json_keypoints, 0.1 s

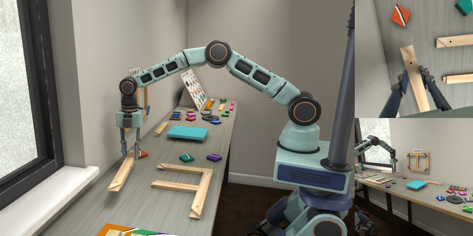R 652 156 888, 0 1 -100, -96 -29 -1, 33. Base. Camera 83 1100 1362, 35 -89 -28, -93 -37 1
{"arm": {"points": [651.7, 155.6, 1008.2, 677.6, 164.1, 888.4, 626.7, 148.6, 888.1]}, "base": [0.0, 0.0, 0.000]}

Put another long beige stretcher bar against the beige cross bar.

{"arm": {"points": [608.9, 138.2, 1009.2, 629.9, 143.1, 889.2, 586.9, 135.1, 889.3]}, "base": [0.0, -0.1, 0.000]}
